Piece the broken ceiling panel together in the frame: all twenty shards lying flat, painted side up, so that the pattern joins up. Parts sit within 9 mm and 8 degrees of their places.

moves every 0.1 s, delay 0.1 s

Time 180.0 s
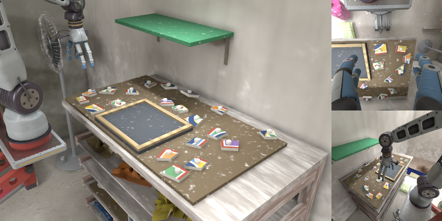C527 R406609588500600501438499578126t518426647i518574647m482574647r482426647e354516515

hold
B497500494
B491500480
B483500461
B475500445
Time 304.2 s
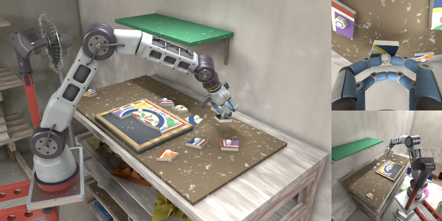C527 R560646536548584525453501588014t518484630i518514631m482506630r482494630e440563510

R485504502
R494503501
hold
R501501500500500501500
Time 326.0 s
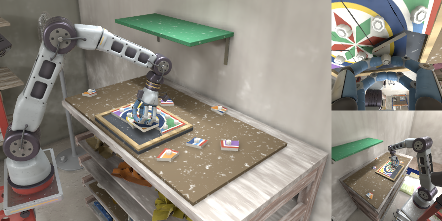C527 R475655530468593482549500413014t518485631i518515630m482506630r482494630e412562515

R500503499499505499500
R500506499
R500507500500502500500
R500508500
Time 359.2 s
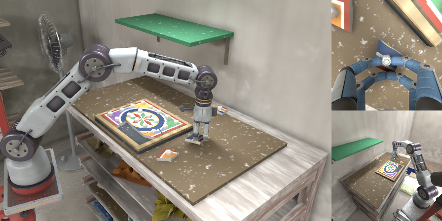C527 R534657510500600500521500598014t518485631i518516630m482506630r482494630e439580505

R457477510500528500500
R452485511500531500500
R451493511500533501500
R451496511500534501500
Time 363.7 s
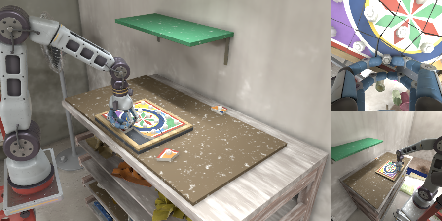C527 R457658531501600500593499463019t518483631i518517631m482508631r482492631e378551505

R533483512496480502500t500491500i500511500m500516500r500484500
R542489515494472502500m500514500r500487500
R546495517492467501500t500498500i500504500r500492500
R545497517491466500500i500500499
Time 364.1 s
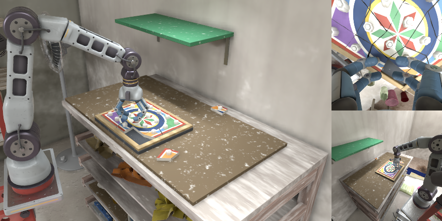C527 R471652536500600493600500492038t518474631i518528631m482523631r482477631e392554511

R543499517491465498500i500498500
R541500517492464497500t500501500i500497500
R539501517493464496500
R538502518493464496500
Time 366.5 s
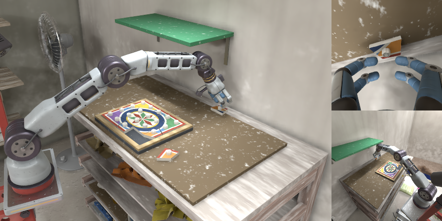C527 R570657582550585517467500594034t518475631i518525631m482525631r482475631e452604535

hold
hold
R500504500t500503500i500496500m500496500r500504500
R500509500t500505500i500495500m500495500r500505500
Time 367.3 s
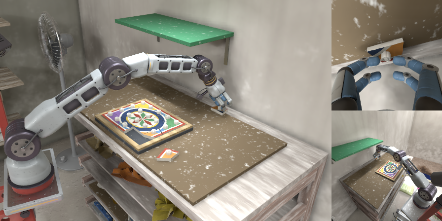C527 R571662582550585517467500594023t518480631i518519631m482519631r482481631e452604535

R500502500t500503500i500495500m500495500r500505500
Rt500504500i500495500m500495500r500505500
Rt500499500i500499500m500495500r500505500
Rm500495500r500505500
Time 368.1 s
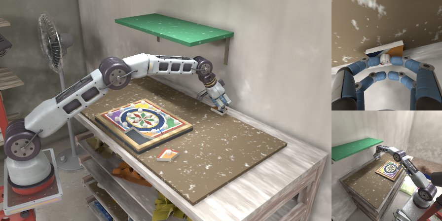C527 R571662582550585517467500594018t518480631i518515631m482508631r482493631e452604535

Rt500508497i500491495m500493495r500507495
Rt500511495i500486492m500488491r500512491
Rt500511494i500484490m500487490r500513490
Rt500512494i500483491m500486491r500514491
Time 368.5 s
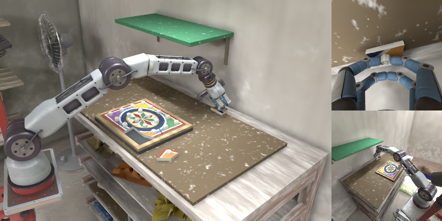C527 R571662582550585517467500594014t518484630i518514630m482506629r482495629e452604535

hold
R500497500t500511495
R500492500
R494486497
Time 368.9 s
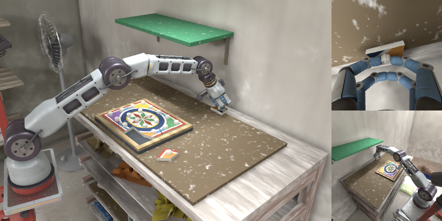C527 R571661582550585517467500594014t518484630i518514631m482506629r482495629e452604535

R484483491
R471484483
R459490475
R451495471
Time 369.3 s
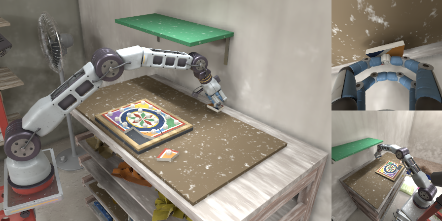C527 R560656576551585518467500594014t518484631i518514631m482506629r482495629e442588531

R448496469
R450496470500504501500
R453494470500512501500
R459494473499521501500
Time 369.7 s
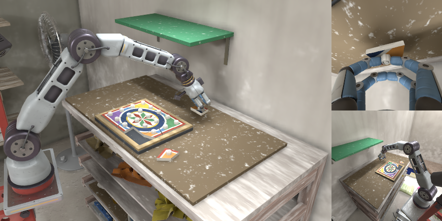C527 R540654563552584515474500596014t518484631i518514631m482506629r482495629e424571523

R465493476499529501500
R470493478499534501500
R472493479499536500500
R473493479499537500500
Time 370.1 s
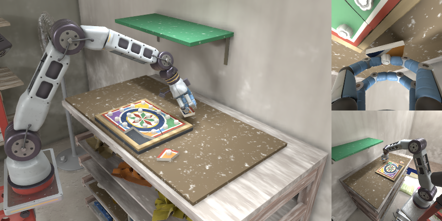C527 R527651553552585492516500599014t518484631i518514631m482506629r482495629e414564523

R473494481499538500500
R473494481499538500500
R474494482499538500500
R474494483499537500500
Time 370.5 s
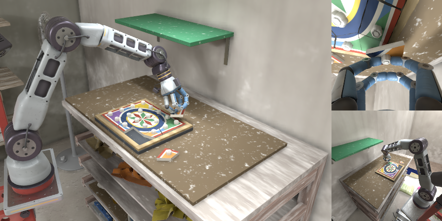C527 R515649545541585467563500578014t518484631i518514631m482506629r482495629e411564525

R474495484499537500500
R473495484500538500500
R473496485500538501500
R473497485500538501500i500482489
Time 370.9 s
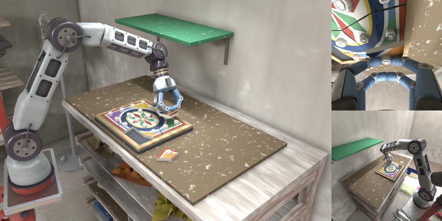C527 R504647538520585451593499536014t518484631i518514631m482506629r482495629e413565526

R473498486499538501500
R472497486499537500500
R472498486500537500500
R471498486500537500500
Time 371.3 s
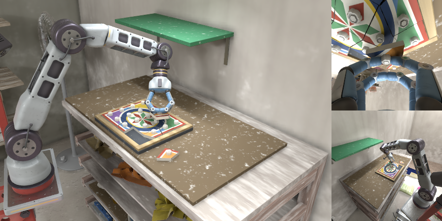C527 R492646532493585448599500485014t518484631i518514631m482506629r482495629e415566525

R472500487500538501500
R471501487500537500500
R470502487500537500500
R468503487500537500500
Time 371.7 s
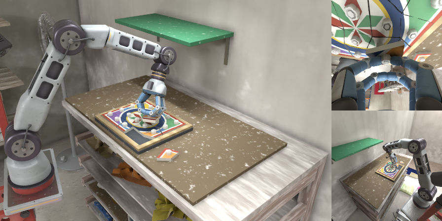C527 R479647527468585459578500438014t518484631i518514631m482506629r482495629e416565520

R468506486500536501500
R469508486500534501500
R473512488500529500500
R480514492500521500500
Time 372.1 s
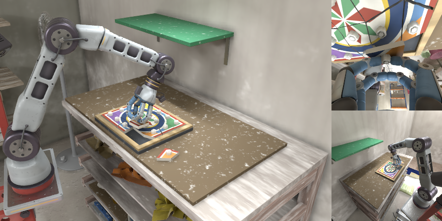C527 R466650523452585478542500409014t518484631i518514631m482506629r482495629e412562514

R489514495500512500500
R496511498
R499506499500501500500
hold
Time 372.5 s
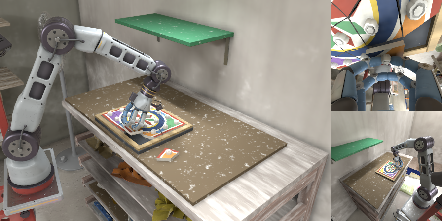C527 R463654522450585484531501405014t518484631i518514631m482506629r482495629e412562512

hold
R500501499500497496500
R500502498500494493500
R500504499500495493500
R501507500
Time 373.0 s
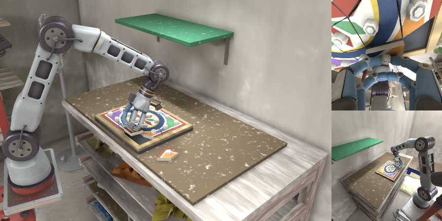C527 R463655521456588481536499407014t518484631i518514631m482506629r482495629e408560512

R500509500
R499509500
R499508501
R500505501
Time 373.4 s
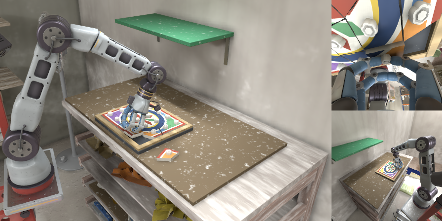C527 R463659521457588481536498407014t518484631i518514631m482506629r482495629e409560512

R500502500
hold
hold
hold
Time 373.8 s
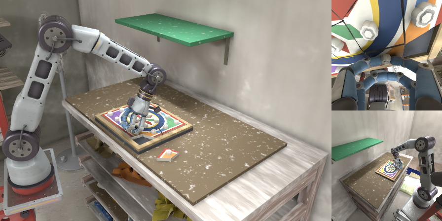C527 R463659521457588481536498407014t518484631i518514631m482506629r482495629e409560512

Rt500505497i500490495m500493496r500507496
R500499500t500500499i500499500m500499500r500501500
Rt500499500i500501500m500501500r500499500
R500497500
R500493500t500500499i500501499m500501499r500499499
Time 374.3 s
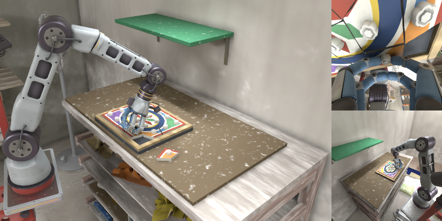C527 R463659521457588481536498407017t518483631i518516632m482507630r482493630e409560512

R501487499501501500500t500499499
R508483494501506498500t500495500i500504500m500505500r500495500
R517481486501513496500t500493501i500507500m500512501r500488501
R525486479502523492500t500491500i500510500m500515501r500484501
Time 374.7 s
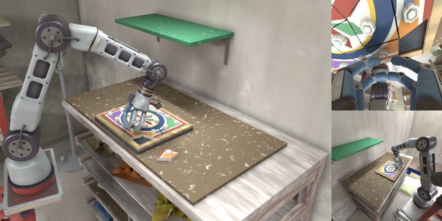C527 R466653519458590486529498404024t518479631i518519631m482512629r482489630e408560510

R530493475502532488500t500494500m500513501r500486501
R532499475501537486500t500498500i500504500
R532502477499539486500t500501500
R532503478497539486500i500499500
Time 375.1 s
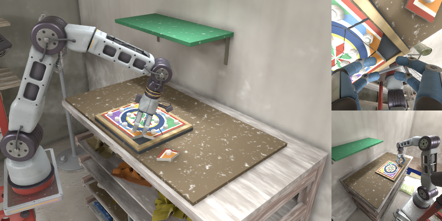C527 R479651510472596504480499402036t518474631i518526631m482524630r482475631e408559503

R532503477495539486500
R533505477493538487500
R534508476492536488500
R532513478492531490500
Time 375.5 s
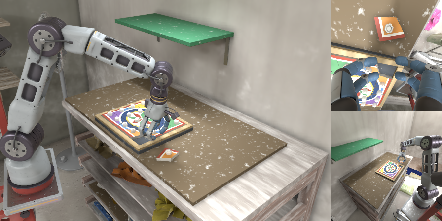C527 R493653500492600506433499426034t518474630i518525631m482525630r482475631e409560500

R527516481493525493500
R517517488496515496500
R509514493498507498500
R502508498499502499500
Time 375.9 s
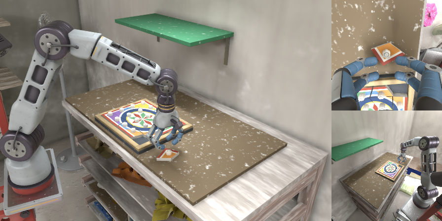C527 R501660494500600501417500445034t518474630i518525631m482525630r482475631e414562499

hold
hold
hold
R500505500t500502500i500498500m500499500r500502500
R501510500t500505500i500495500m500495500r500505500
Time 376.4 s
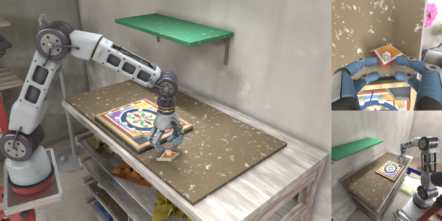C527 R501660494500600500417500445034t518475630i518525631m482525630r482475631e414562499

R501513500t500505500i500495500
R500511500t500504500i500495500m500495500r500505500
R500508500i500495500m500495500r500505500
R500505500t500502500i500495500m500495500r500505500
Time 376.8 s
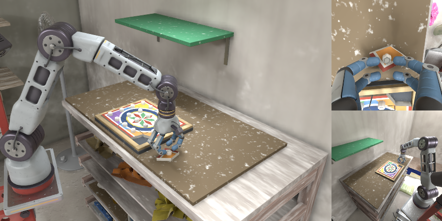C527 R501665494500600500417500445023t518480630i518519631m482520630r482480631e416563498

Rt500503500i500495500m500495500r500505500
Rt500503500i500495500m500495500r500505500
Rt500501500i500499500m500495500r500505500
Rt500499500m500495500r500505500
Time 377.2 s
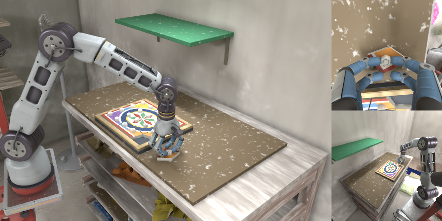C527 R501666494500600500417500445017t518482631i518515631m482514630r482486631e416563498

Rm500495500r500505500
Rt500499500m500495500r500505500
Rm500495500r500505500
Rm500495500r500505500
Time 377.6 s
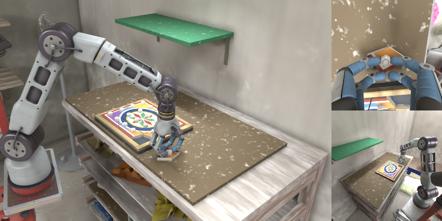C527 R501666494500600500417500445019t518481631i518516631m482508630r482492631e416563498

Rt500506498i500494497m500496497r500504497
Rt500511496i500487493m500490493r500510493
Rt500512495i500485492m500488491r500513491
Ri500485492
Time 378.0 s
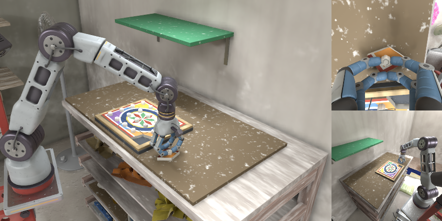C527 R501666494500600500417500445015t518484630i518514630m482506629r482494630e416563498

Rt500510495i500484492m500488493
R500497500
R500491500i500484491r500512492
R499484500500496500500
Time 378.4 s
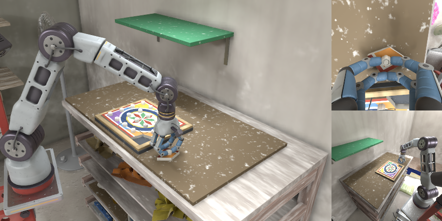C527 R501665494500600500417500445014t518484631i518514631m482505629r482495630e416563498

R497478501500488500500t500511494i500483490m500487492r500513491
R493475501500477500500
R489476502500468500500r500514491
R486481503500461500500
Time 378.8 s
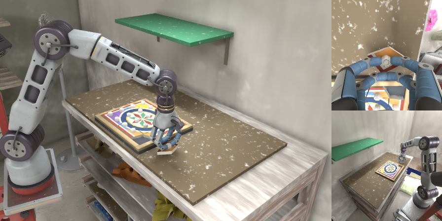C527 R500656494500600500430500428014t518484631i518514631m482505629r482495629e410560499

R484485505501459500500
R483489505501458501500
R484492505500458501500
R485495505500458500500
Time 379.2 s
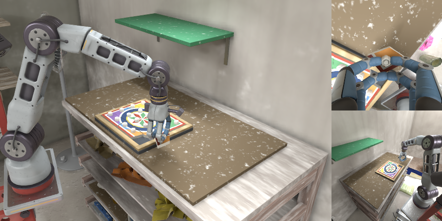C527 R493651496500600500480500402014t518484631i518514631m482505629r482495629e403557500

R486496505501458500500
R487498505501458500500
R488499505500458501500
R489500505500458500500
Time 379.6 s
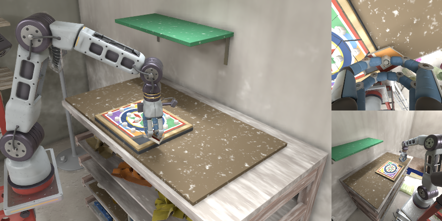C527 R488650498500600500538500407014t518484631i518514631m482505629r482495629e398556500

R490500506501458500500
R490501507501458500500
R490502508500458501500
R489503509500458500500
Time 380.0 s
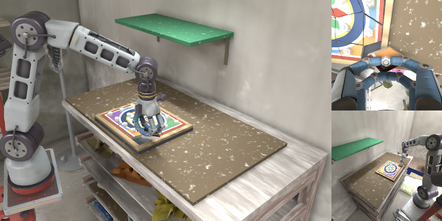C527 R483650501500600500583500444014t518484631i518514631m482505629r482495629e395555501

R489506511501458500500
R490508511501461500500
R492511510500466501500
R494512508500475500500
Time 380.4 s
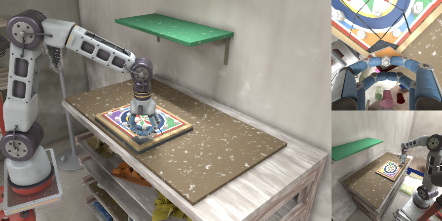C527 R479652505500600500600500497014t518484631i518514631m482505629r482495629e392554502

R496513505500486500500
R498509502
R500505500500499500500
hold
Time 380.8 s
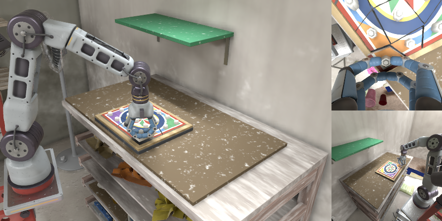C527 R478657507500600500599500514014t518484631i518514631m482505629r482495629e393554503

R500500500
hold
hold
R500501500499500499500
R500502501499501498500
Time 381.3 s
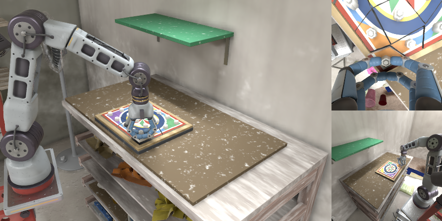C527 R478657507500600499599500515014t518484631i518514631m482505629r482495629e393554503

R500504501499501498500
R500507500
R500509500
R500509500
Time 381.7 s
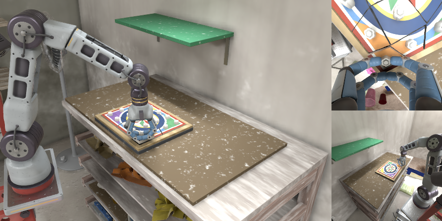C527 R478660507502600499599498514014t518484631i518514631m482505629r482495629e393554503

R500507500
R500505500
hold
hold
